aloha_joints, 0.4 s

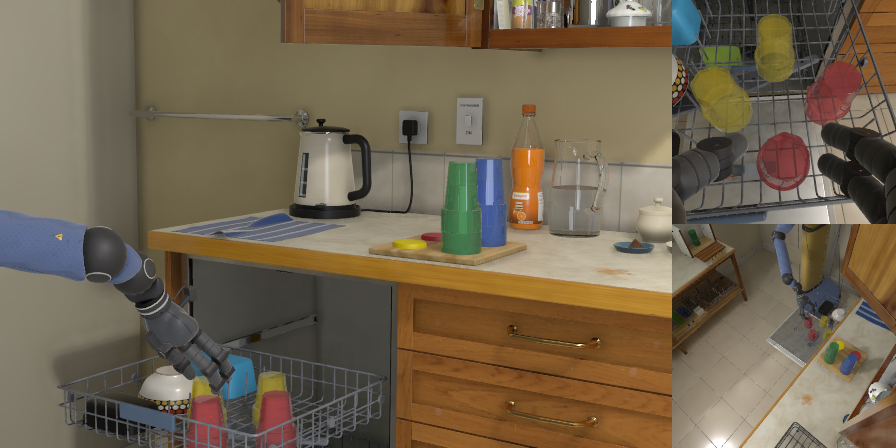R joints -32 19 35 100 -46 -28 117, 412 -634 145, 59 1 -81, 2 -100 1, 63, tips 0 -43 176, 15 42 178, -15 42 178. Torso joints 915. Base. Camera -793 -2106 694, 72 68 -14, 69 -73 1
[-0.552, 0.331, 0.607, 1.745, -0.800, -0.494, 2.038, 0.41, 0.000, -0.043, 0.176, 0.015, 0.042, 0.178, -0.015, 0.042, 0.178, 0.915, 0.000, 0.000, 0.000]

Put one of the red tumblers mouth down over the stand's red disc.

[-0.530, 0.315, 0.582, 1.659, -0.748, -0.458, 1.956, 0.38, 0.000, -0.039, 0.176, 0.015, 0.038, 0.178, -0.015, 0.037, 0.177, 0.915, 0.000, 0.000, 0.000]
